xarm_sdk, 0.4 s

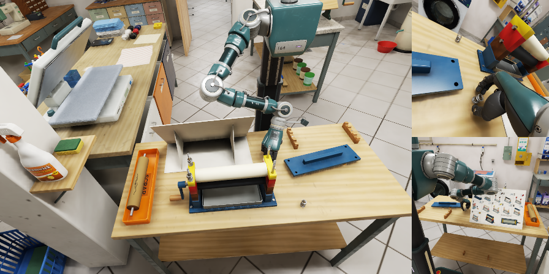R 453 -85 844, 5 -2 -100, 89 -44 5, 33, tips 15 23 125, 24 70 126, 7 71 125, -10 40 66, -21 39 59. Base. Camera 1078 -307 1630, -70 -8 -71, -2 99 -10
arm.set_servo_cartesian([453.1, -85.1, 844.4, 176.9, 0.1, 63.6])
arm.set_gripper_position(293)
arm.move_thumb(14.6, 22.7, 124.6)
arm.move_index(23.9, 70.5, 125.9)
arm.move_middle(6.6, 71.2, 125.2)
arm.move_ring(-9.8, 40.5, 65.7)
arm.move_little(-21.5, 39.0, 59.1)
base.move(0.0, 0.0, 0.0)

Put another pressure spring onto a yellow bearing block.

arm.set_servo_cartesian([453.1, -84.7, 841.0, 176.9, 0.0, 63.7])
arm.set_gripper_position(124)
arm.move_thumb(14.6, 32.6, 124.6)
arm.move_index(23.9, 58.2, 125.9)
arm.move_middle(6.6, 62.4, 125.2)
arm.move_little(-21.3, 39.0, 59.2)
base.move(0.0, -0.1, 0.0)
